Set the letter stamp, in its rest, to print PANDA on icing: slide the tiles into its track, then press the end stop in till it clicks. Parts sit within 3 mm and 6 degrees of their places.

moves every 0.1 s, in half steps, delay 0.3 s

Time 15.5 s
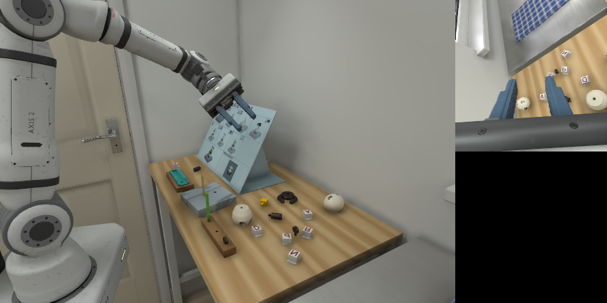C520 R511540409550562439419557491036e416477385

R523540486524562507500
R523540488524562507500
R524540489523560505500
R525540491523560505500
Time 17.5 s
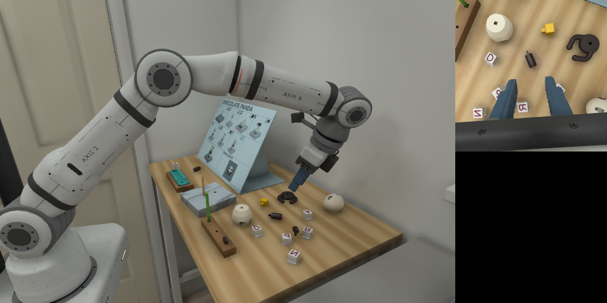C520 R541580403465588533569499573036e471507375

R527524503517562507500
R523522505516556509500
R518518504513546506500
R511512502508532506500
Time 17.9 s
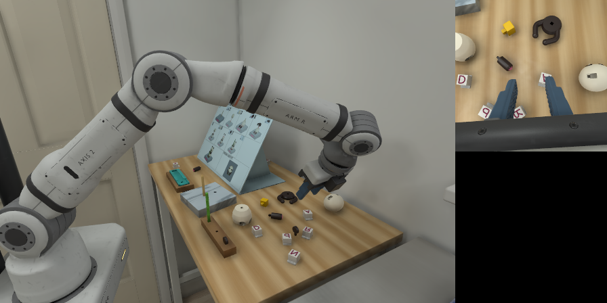C520 R548586403481580556594497535036e472507369

R504504501505518502500
hold
hold
R499500503
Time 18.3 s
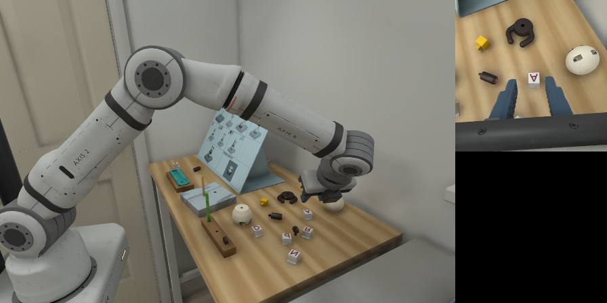C520 R551589404493575565600500510036e470506367

R499508504
R499516509
R500530517
R500542523
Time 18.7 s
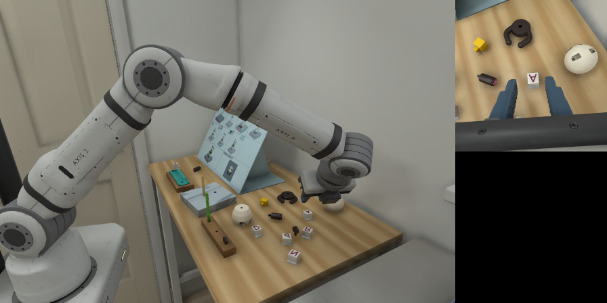C520 R551589404494575565600500510036e470506367

R499550526
R499548526
R497536520
R498522511
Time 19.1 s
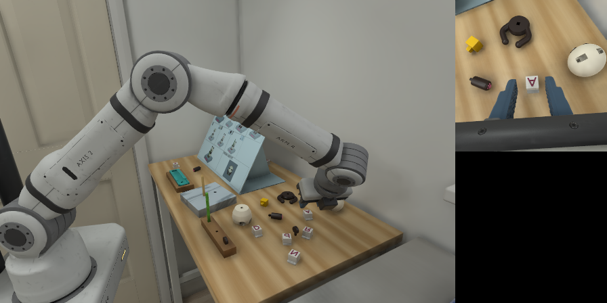C520 R551598408494575565600500510036e473509369

R498510505
hold
R500500500
hold
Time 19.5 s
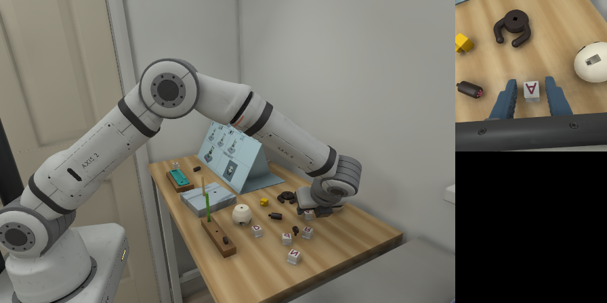C520 R550603411494575565600500510036e475511370

R500500500500500500464
R500500500
hold
hold
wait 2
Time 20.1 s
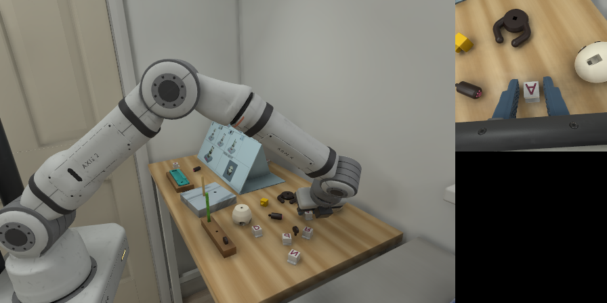C520 R550603412494575565600500510022e475511370

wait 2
R498486501500498500500
R491470505499494498500
R467454520497478497500
R437448539496460495500
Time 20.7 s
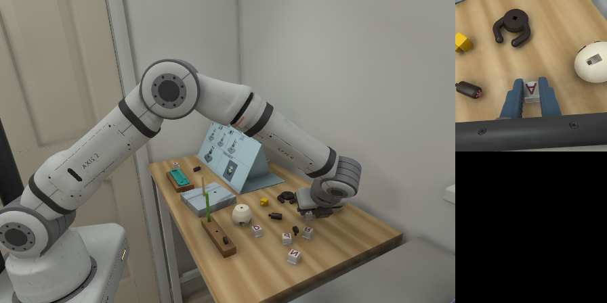C520 R550603412493575566599500510019e475511370

R412450552495446493500
R396456560496438495500
R386464561496434495500
R384472562497434497500
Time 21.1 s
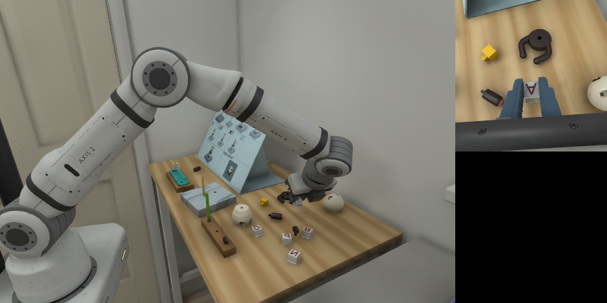C520 R539593419481578560594497535019e468504375

R381478561497434497500
R381482561497434499500
R384486562497434499500
R388490563496434501500
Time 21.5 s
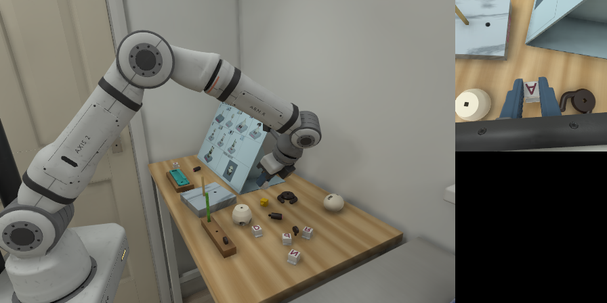C520 R515587432459580543567495574019e459497385

R393498559496434506500
R398504555494434508500
R401512550493434511500
R403520545491434510500
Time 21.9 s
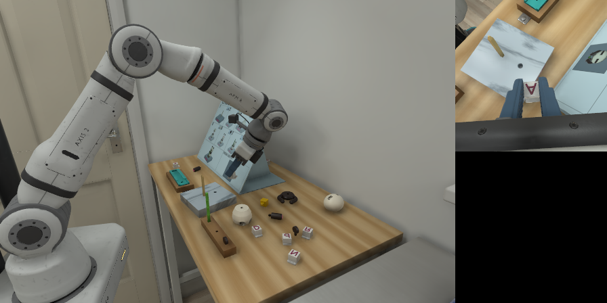C520 R491585445444581517526498597019e451495396

R410532538492438507500
R420538530494444506500
R441534519495458504500
R463524511496474501500
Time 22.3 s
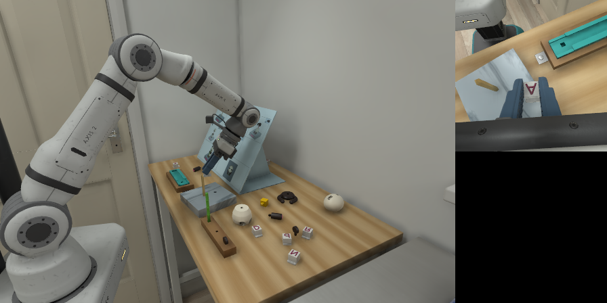C520 R471589454439577483478504597019e446498411

R482510504498488501500
R494502502
hold
hold
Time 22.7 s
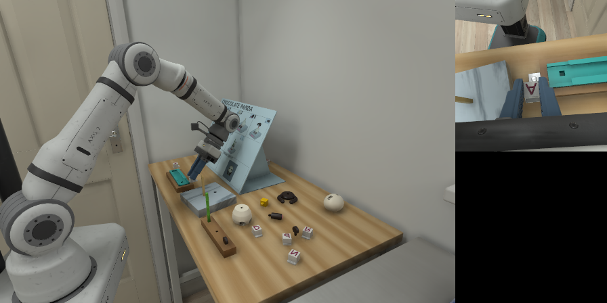C520 R462595457443575468457506590019e443501419

R494504496505500502500
R488508489508500504500
R482510485507500502500
R479512488505500502500
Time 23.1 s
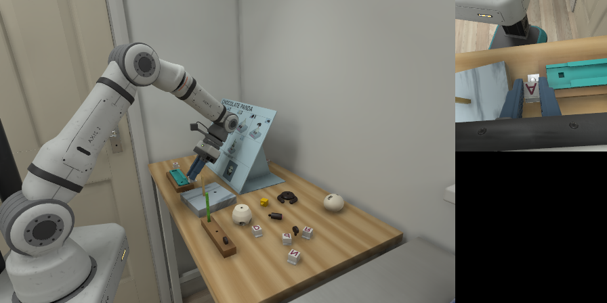C520 R461595457442575468457505590019e443500418

R479512495
R482510502
R485506512
R489502517
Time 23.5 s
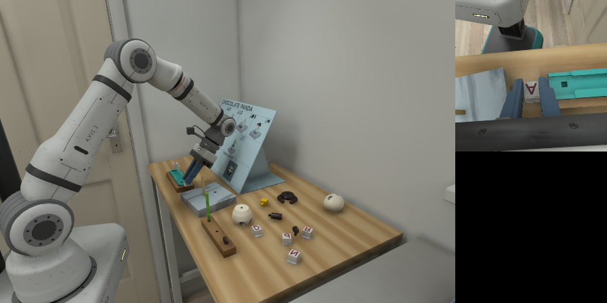C520 R457598455441575471457500590019e441499417

R491500518
R491500518
R490502519
R490504519
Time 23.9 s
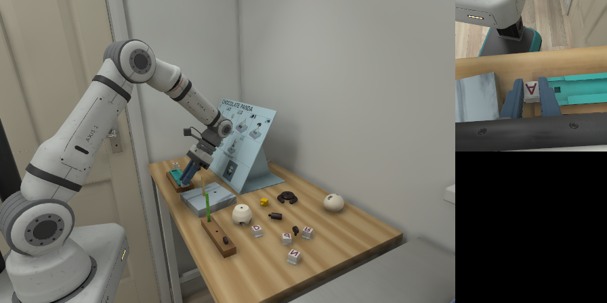C520 R455598458441575471457500590019e440499418

R489504523
R487504530
R483504536
R480504539
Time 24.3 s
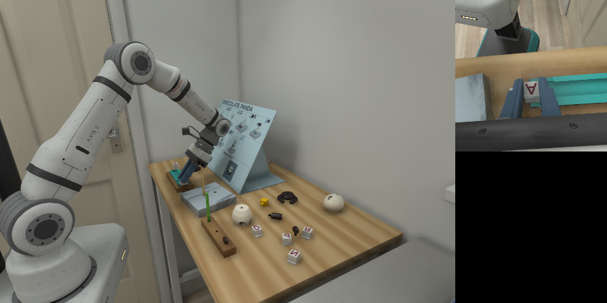C520 R453599462441575471457500590019e440500421

R477504548503502501500
R473504556
R471504557502500499500
R474504552
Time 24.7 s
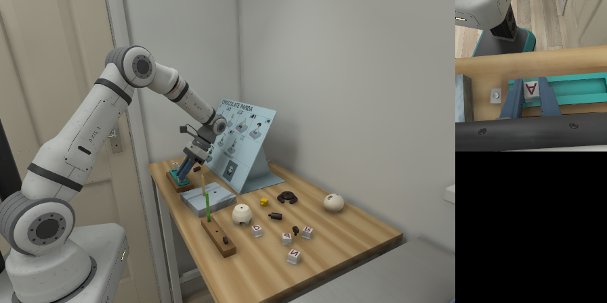C520 R449599470441575472457500590019e438503425

R482504534
R493504517
R496504508
R496504506
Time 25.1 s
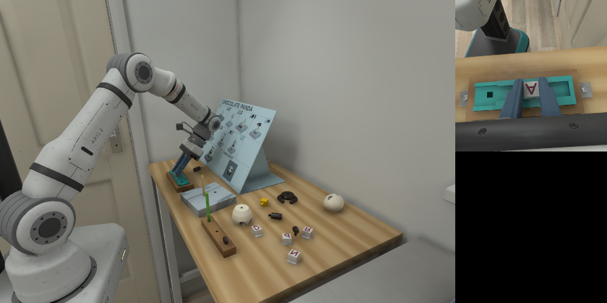C520 R444598480441575472456500590019e436506430

R496504506
R498504505
hold
hold
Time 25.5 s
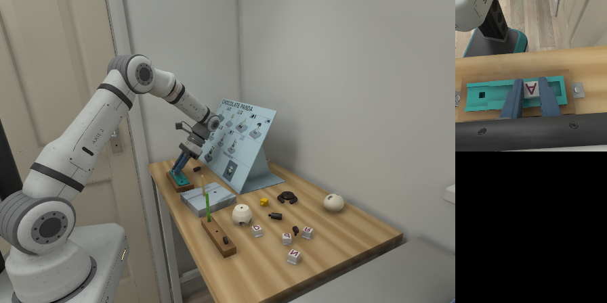C520 R443598482441575472457499590019e436507431

hold
R500500500500500500500
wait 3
R500500500
hold
hold
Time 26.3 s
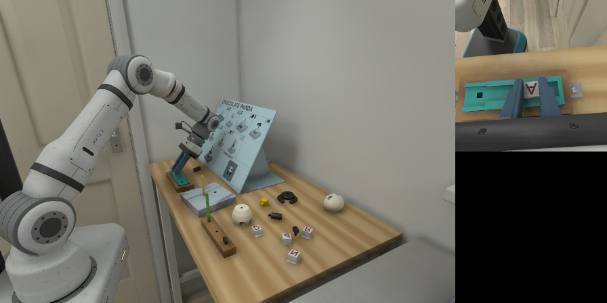C520 R443598482440575472457499590019e436507431

hold
R500500500500500500510
R500500500500500500507
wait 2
R500496500
R500486500
R501472497501504497500
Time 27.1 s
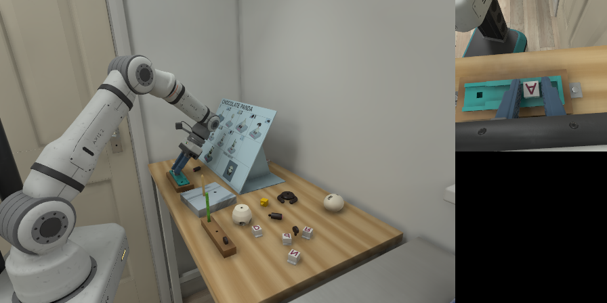C520 R443599482440575472457499590026e436507431

R509462488501518496500
R517458477498534494500
R527456463495550491500
R535458454492560490500
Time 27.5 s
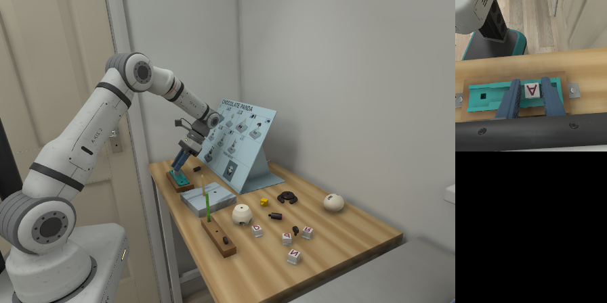C520 R444594481440576475462500592026e435503428

R538460446492562490500
R543464442492562490500
R545466442492564490500
R546468439492564490500
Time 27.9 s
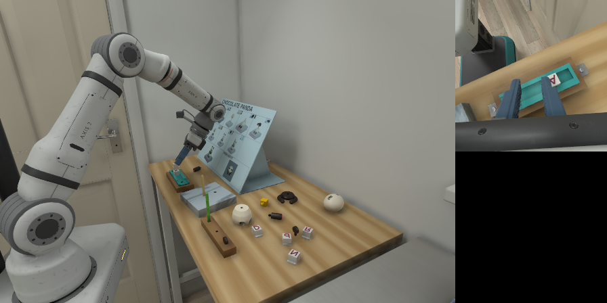C520 R451585472440580496501506600026e434492413

R548470438492562488500
R548472438492562488500
R550474436490564491500
R551478433490564491500
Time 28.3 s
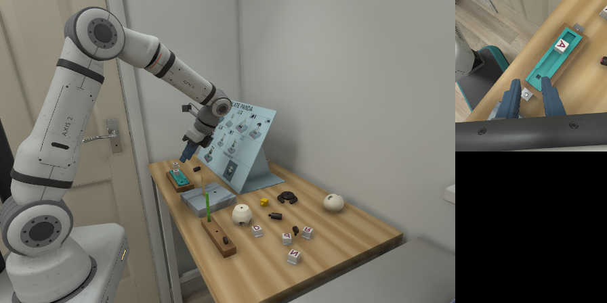C520 R461578459449584518547509588026e429483396

R551482433490562491500
R551486433490562491500
R550494431489564493500
R549502430489564493500
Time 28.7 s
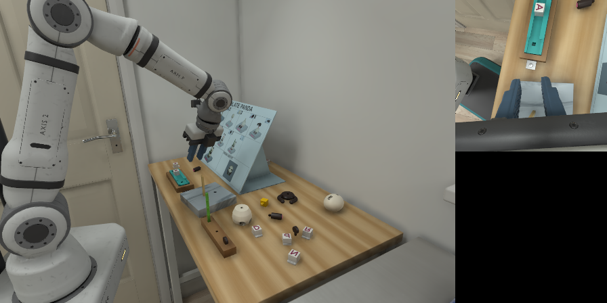C520 R471573445467588533582509556026e421478383

R549506430491564493500
R551510429491562493500
R551516429491562493500
R550520431491564493500
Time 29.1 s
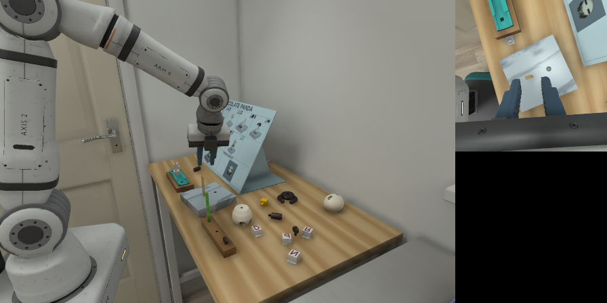C520 R482573431488592538599508512026e414475376

R548524430491564493500
R548526430494564494500
R546528433495564493500
R544530433495564493500
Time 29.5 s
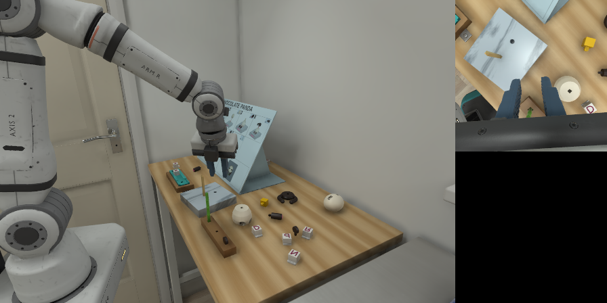C520 R492577416509594533594503466026e411475372

R544532438497564492500
R541534443500564494500
R536532451504562492500
R527530463504554494500
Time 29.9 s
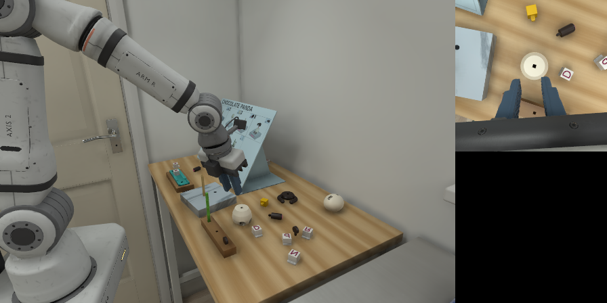C520 R502583401527594523568499427026e412475371

R519522476504540494500
R512514487503524497500
R504508494501512497500
hold
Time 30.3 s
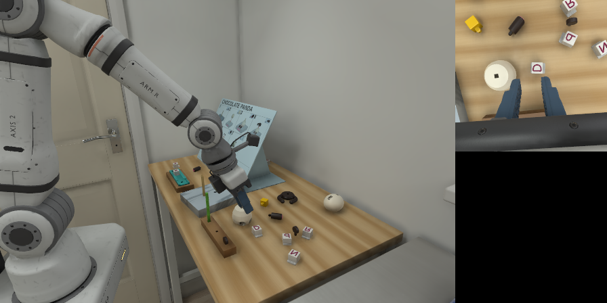C520 R508589393538592513533500406026e416475372

hold
hold
R503506501
R505516502
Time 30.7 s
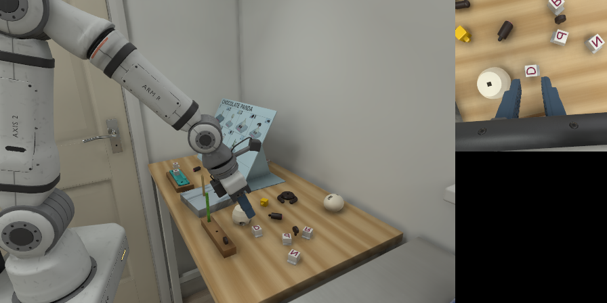C520 R508590392539591512530500405026e417476372

R512530504500498500500
R516542503
R516550503
R514550504500498500500
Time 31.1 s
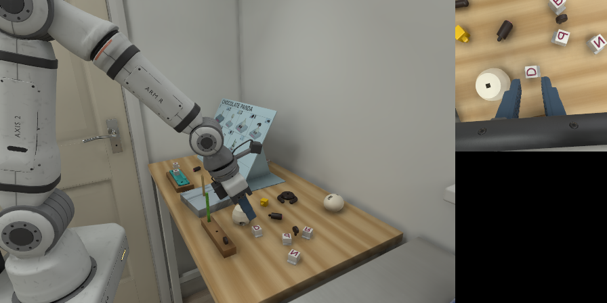C520 R510593393539591512530500405026e421476372

R510536505
R507522502500500500500
R501510502
hold
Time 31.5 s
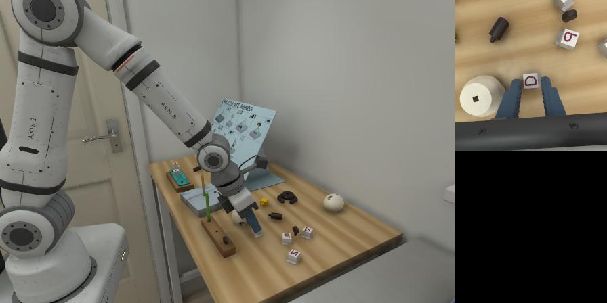C520 R513603394539591513532500405026e430480374

R500500500
hold
R500498500500500500474
hold
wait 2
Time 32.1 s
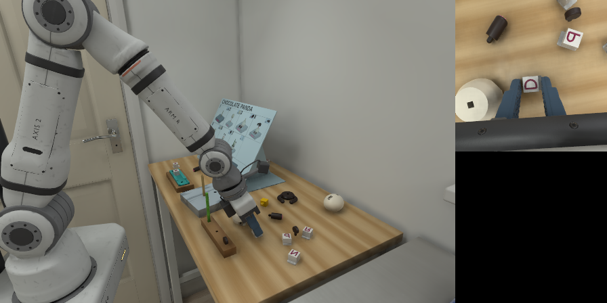C520 R513604394539591513531500405026e432480375

hold
hold
hold
hold
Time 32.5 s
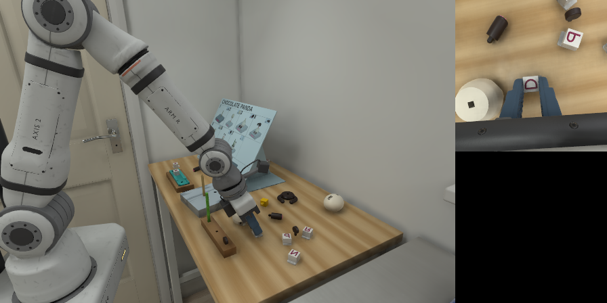C520 R513604394539591513531500405019e432480375

R500484500
R500462500500496500500
R496428508501488497500
R493406522501478496500
R482406546500468494500
R471426569501460496500
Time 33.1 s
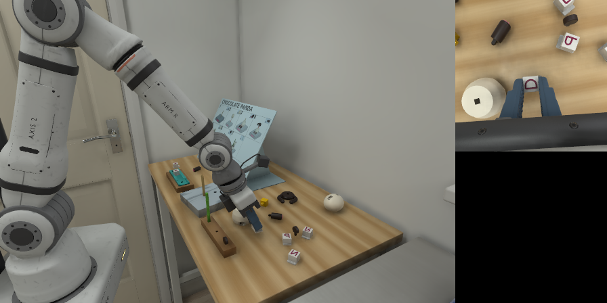C520 R513597394539591514535500406019e425478373

R460450597502450499500
R451468615503444501500
R445484626503442501500
R438492626502442499500
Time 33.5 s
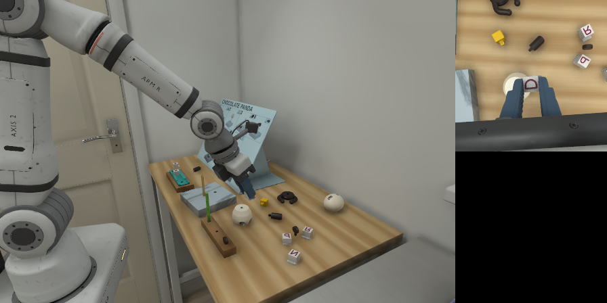C520 R507580408536590525560498420019e413475372

R432498621503440501500
R426506615503436501500
R419520596500434500500
R412530576496432501500
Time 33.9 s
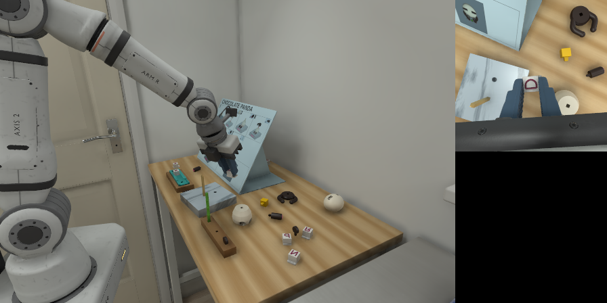C520 R495578434523590537587498451019e412475376

R408540552492432501500
R408550534492434501500
R412556520492436501500
R419556511492442503500
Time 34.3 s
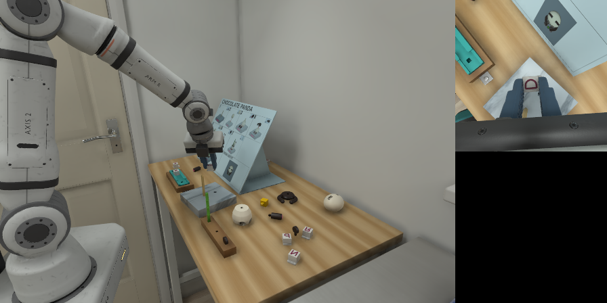C520 R477583451504591541600497498019e414476381

R441546506493456505500
R463532503495472504500
R483516500
R493504498500496500500
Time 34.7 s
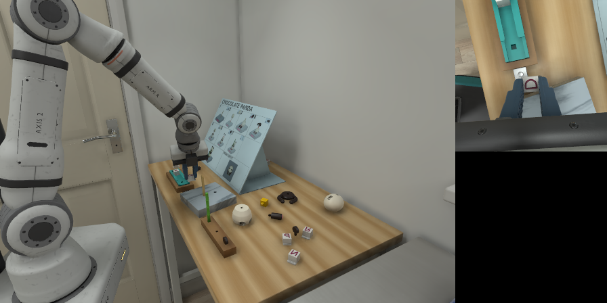C520 R460594454487593534593499538019e417478387

hold
hold
hold
R499506504503500501500
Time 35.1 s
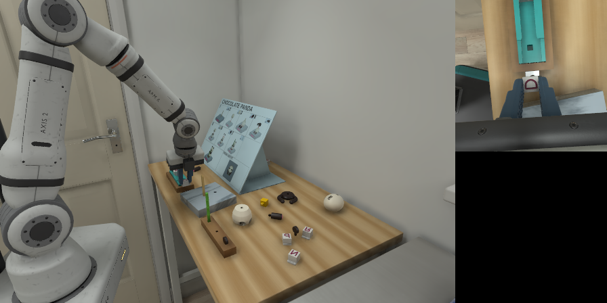C520 R458596454485594532590500543019e418478388

R499512509506500504500
R495512517508500504500
R492508520
R488504521503500501500
R490502520
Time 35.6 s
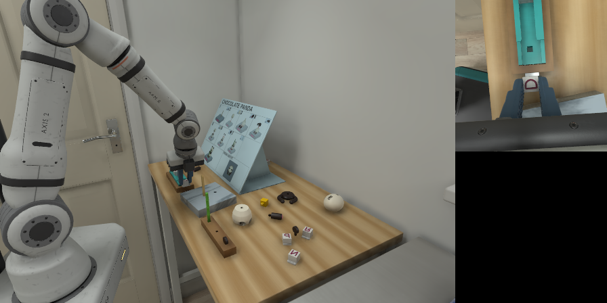C520 R458598455483592534590500543019e420479390

R492500520
R490502519
R487504524
R487504528
